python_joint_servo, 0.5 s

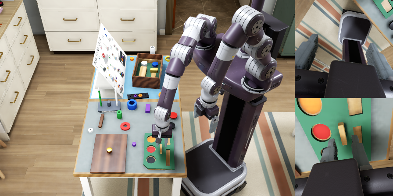R joints -30 65 30 52 1 33 153, 473 49 891, -1 0 -100, -83 56 1, 30. L joints 1 27 -6 138 0 21 -1, 352 194 1117, -1 0 -100, 0 -100 0, 94. Torso joints 883. Base. Camera 1059 844 2190, -38 -60 -70, -84 54 0
right.servo_j([-0.518, 1.139, 0.526, 0.899, 0.016, 0.583, 2.670])
right.gripper.move(0.030)
left.servo_j([0.016, 0.476, -0.101, 2.407, 0.001, 0.362, -0.018])
left.gripper.move(0.094)
torso.move(0.883)
base.move(0.000, 0.000, 0.000)

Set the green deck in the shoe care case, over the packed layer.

right.servo_j([-0.516, 1.155, 0.523, 0.890, 0.019, 0.572, 2.666])
left.servo_j([0.016, 0.477, -0.101, 2.406, 0.002, 0.363, -0.019])
